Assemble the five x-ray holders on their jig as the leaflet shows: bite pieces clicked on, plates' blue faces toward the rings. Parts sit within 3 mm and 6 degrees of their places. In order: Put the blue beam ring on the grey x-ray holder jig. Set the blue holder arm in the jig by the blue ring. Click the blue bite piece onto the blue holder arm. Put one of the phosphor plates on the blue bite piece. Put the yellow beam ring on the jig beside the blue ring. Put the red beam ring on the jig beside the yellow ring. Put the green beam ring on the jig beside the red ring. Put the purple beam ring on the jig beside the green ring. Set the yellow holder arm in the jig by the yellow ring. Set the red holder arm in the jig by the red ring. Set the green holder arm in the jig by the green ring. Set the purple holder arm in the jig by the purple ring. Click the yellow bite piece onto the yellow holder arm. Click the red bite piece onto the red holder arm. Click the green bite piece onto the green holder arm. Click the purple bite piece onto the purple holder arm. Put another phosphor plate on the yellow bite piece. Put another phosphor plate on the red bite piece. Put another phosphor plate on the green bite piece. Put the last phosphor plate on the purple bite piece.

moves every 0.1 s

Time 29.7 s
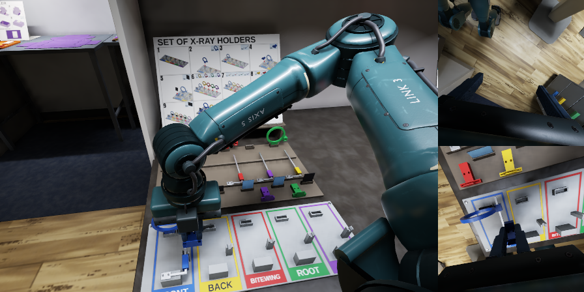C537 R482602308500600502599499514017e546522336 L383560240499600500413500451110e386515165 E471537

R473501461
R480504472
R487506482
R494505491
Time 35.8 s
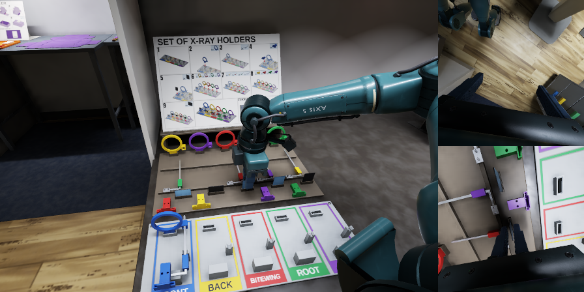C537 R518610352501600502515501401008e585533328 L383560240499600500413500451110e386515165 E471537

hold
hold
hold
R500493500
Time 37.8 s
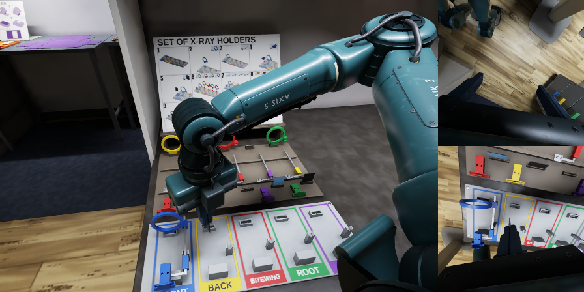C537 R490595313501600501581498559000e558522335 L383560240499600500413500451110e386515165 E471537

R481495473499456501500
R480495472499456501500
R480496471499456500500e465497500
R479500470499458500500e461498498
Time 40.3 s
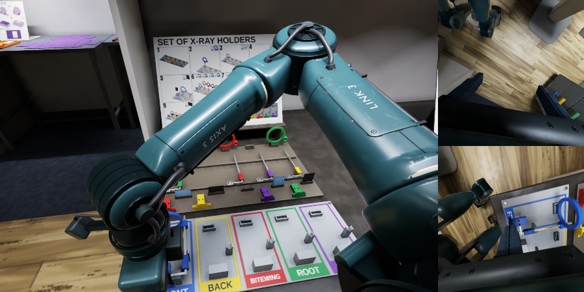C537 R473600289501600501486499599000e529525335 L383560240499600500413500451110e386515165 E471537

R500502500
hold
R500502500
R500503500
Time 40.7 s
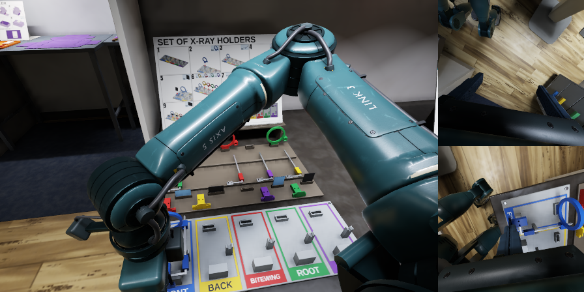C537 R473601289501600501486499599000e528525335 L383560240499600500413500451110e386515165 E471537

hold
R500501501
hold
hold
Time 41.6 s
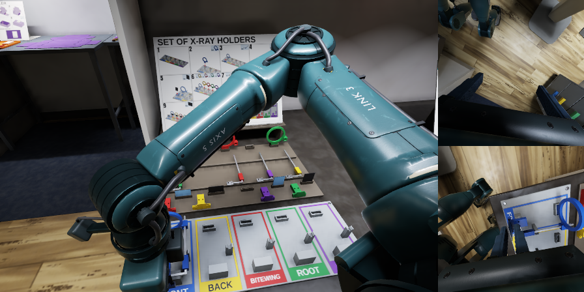C537 R473601290501600501486499599016e528526336 L383560240499600500413500451110e386515165 E471537

hold
hold
R500496500
R500489500
R499483503
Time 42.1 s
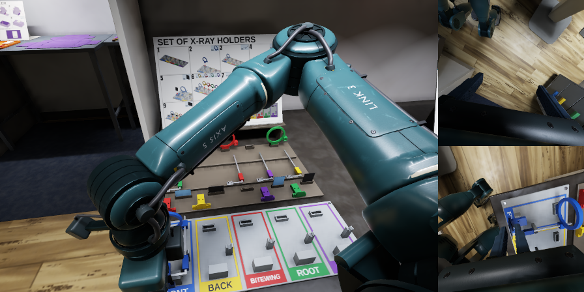C537 R473599290501600501486499599016e529525335 L383560240499600500413500451110e386515165 E471537

R498482509500500501500
R496483521500500502500
R494485535500500504500
R493489547499500506503e533502504
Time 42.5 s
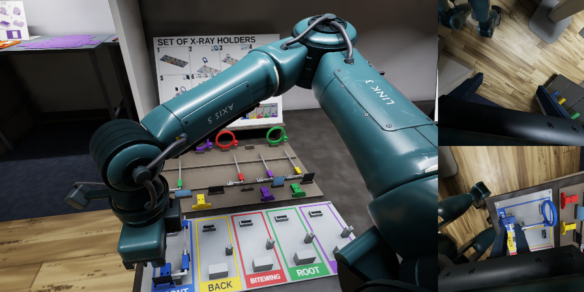C537 R472592298498600501486499599016e536523336 L383560240499600500413500451110e386515165 E471537

R493495555498500507500e535507504
R492499558499500508503
R492501559499500508500
R492500560499500508500
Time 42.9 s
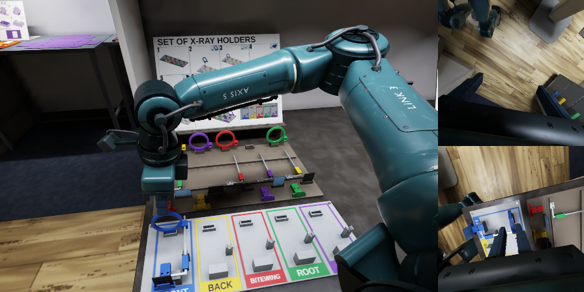C537 R469591322487599498486500599020e550527338 L383560240499600500413500451110e386515165 E471537

R493500559499500508500
R493500559499500509503
R493501559499500509500e505509501
R492501560500500508500e500509501
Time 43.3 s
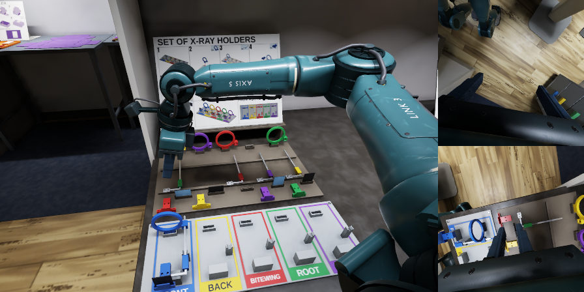C537 R467591348475597496486501599023e554533338 L383560240499600500413500451110e386515165 E471537

R492500560500500508500
R492501559499500508503
R493502558499500508500
R493504554500500507500
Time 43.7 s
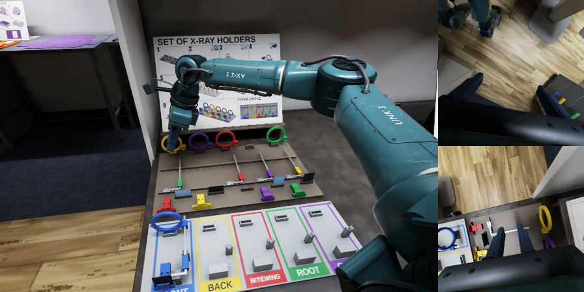C537 R464591373465593494485501599026e549539339 L383560240499600500413500451110e386515165 E471537

R493506548500500505500
R494507538500500504500
R495506526
R497504515
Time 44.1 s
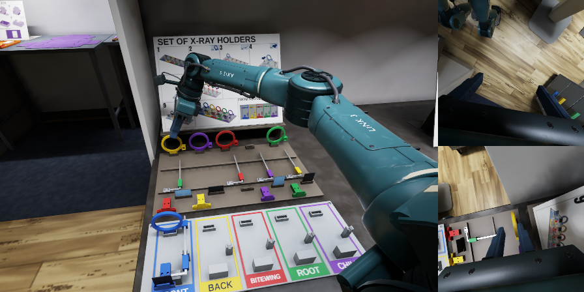C537 R463594389459591493485501599026e538543339 L384560240499600500413500451110e386515165 E471537

hold
hold
hold
hold
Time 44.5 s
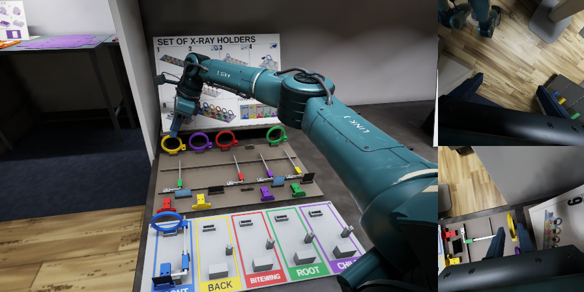C537 R462594391459591493485501599026e536544339 L383560240499600500413500451110e386515165 E471537

R500506499
R501512499501501501500
R501515499
R501512499
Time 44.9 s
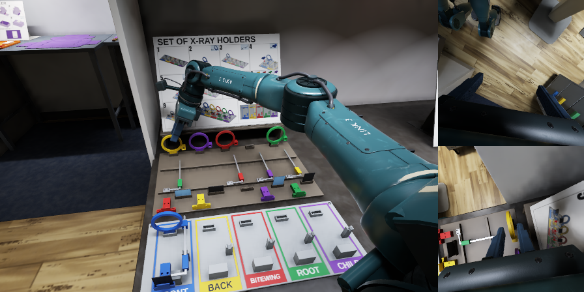C537 R462599390459591495486500599026e537545339 L383560240499600500413500451110e386515165 E471537

R499507499
hold
R500500500
R500500500500500500474
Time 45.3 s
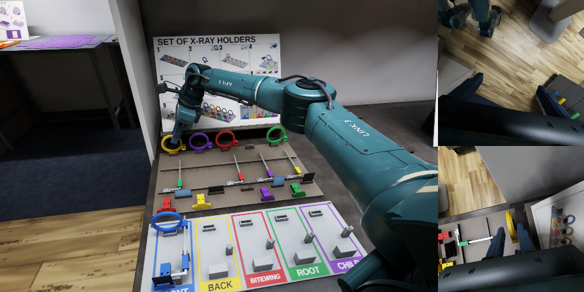C537 R462600390459591495486500599025e538546339 L383560240499600500413500451110e386515165 E471537

hold
hold
hold
hold
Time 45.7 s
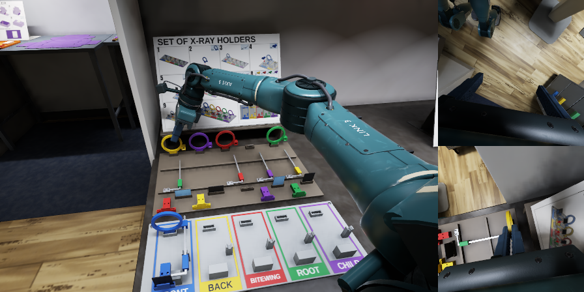C537 R462600390459591495486500599005e537546339 L383560240499600500413500451110e386515165 E471537

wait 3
R500493500
R501486499
R504481492
R509481482
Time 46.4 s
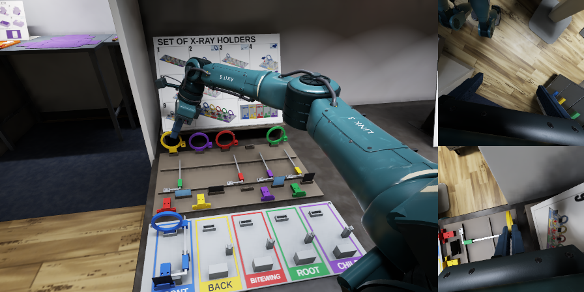C537 R463595389459591495486499599005e540544340 L383560240499600500413500451110e386515165 E471537

R515485469
R520489458499499500500e547488497
R524494450
R526496446
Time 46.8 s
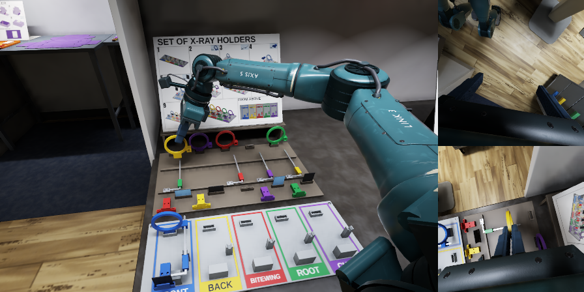C537 R470590373458591495486499599005e559539338 L383560240499600500413500451110e386515165 E471537

R526498444
R526499444
R525500446
R524502449
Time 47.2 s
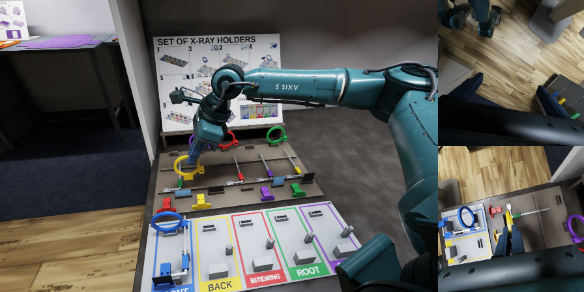C537 R481590350458591495486499599005e577539333 L383560240499600500413500451110e386515165 E471537

R522504453e528499486
R520507457e523499487
R518509461499499499500
R516510466
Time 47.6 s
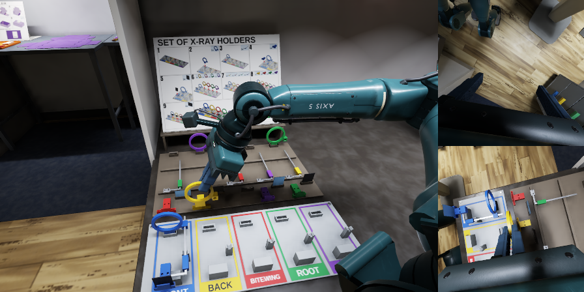C537 R490593331458591495485499599005e587539327 L383561240499600500413500451110e386516165 E471537

R513508474
R509506482
R504503491
hold
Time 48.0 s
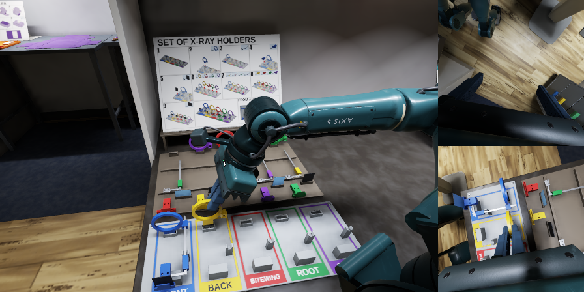C537 R493595323459591494485500599005e591541325 L383560240499600500413500451110e386516165 E471537

R500500499
hold
hold
R500502500
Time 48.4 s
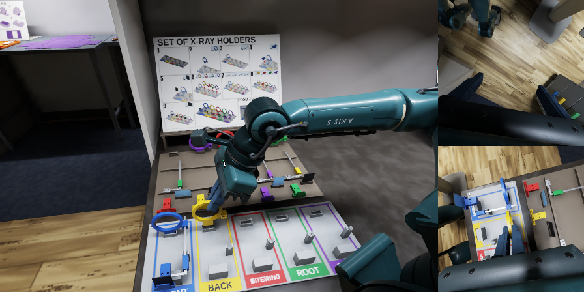C537 R493595323459591494485500599005e591541325 L383561240499600500413500451110e386515165 E471537

R501504500
R501505500
R501505500
R500505500
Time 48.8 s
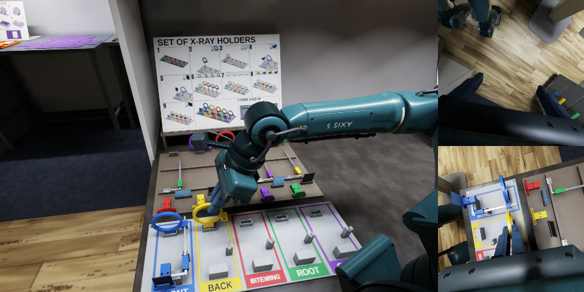C537 R494598323459591494485500599005e591541325 L383561240499600500413500451110e386515165 E471537

R500505500
R500505500
R500505500
R500505500500500501500
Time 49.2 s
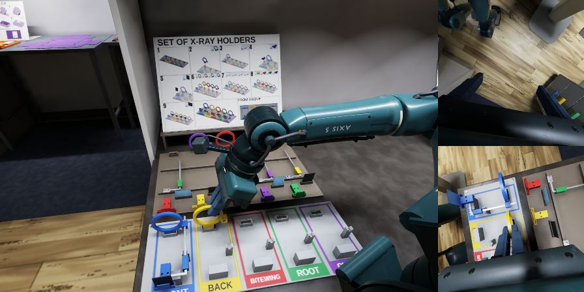C537 R494600323459591494485500599005e591542325 L383560240499600500413500451110e386515165 E471537

R500504500
R500503500
hold
hold
hold
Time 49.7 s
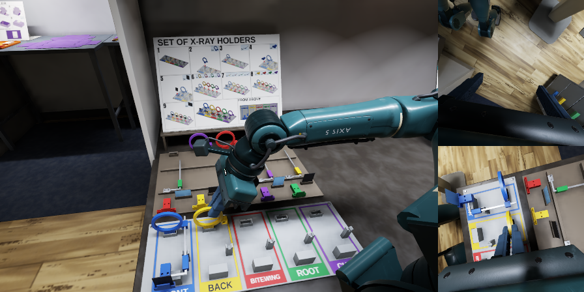C537 R494601323458591494485500599005e592543324 L383561240499600500413500451110e386515165 E471537

R499500500500500500519
hold
hold
hold
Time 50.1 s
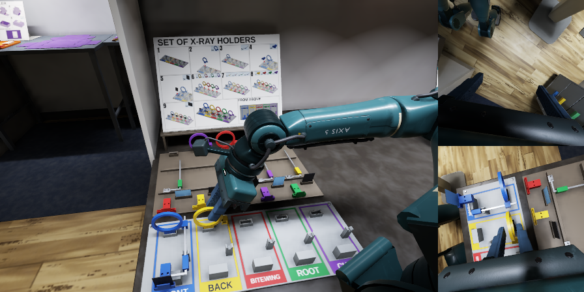C537 R494601323458591494485500599024e591543325 L383561240499600500413500451110e386515165 E471537

hold
hold
R501495500500500499500
R501486501501500498500
R501477507501500497500
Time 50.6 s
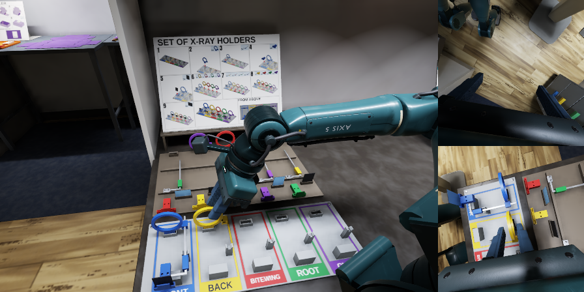C537 R494598323460591494485499599024e591542325 L383560240499600500413500451110e386515165 E471537

R502472516501500495500
R504477530501500492500e491486506
R506488545501500491500
R507497557502500490500
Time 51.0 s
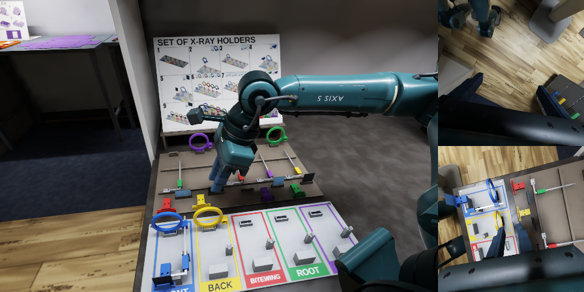C537 R496589335469595496485500599024e587537327 L383561240499600500413500451110e386515165 E471537

R508502562502500490500
R508503565502500490500
R509504566502501489500
R509504565503501489500e467495514
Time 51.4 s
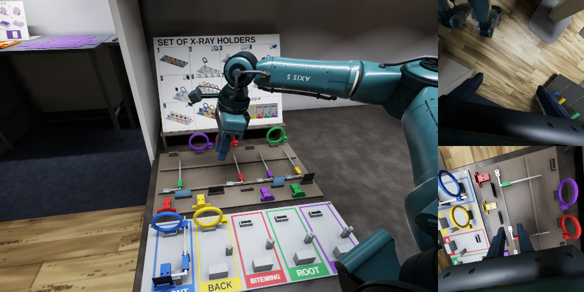C537 R499589362483599497485500599024e577536332 L383560240499600500413500451110e386515165 E471537

R509504565503500490500e464494513
R508505562503500491500
R507508557502500492500
R506511546502500493500
